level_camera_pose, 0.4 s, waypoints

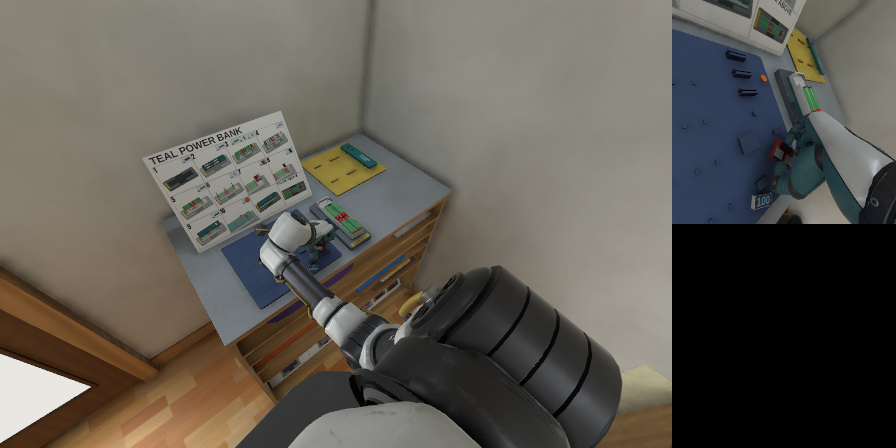R -46 685 510, 22 97 -6, 27 0 96, 16, tips 17 25 107, 17 67 108, 7 43 67, -10 40 60, -21 40 54. Base. Head -46 48. Camera 1523, 0 75 67, 100 0 0
R488671378522597494527500596016t500500500i500500500m500500500r500500500l500500500 B500500500 E500500

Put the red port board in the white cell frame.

R480668380515599495546498589001t500503499i501494498m500501496r499502498l500501499
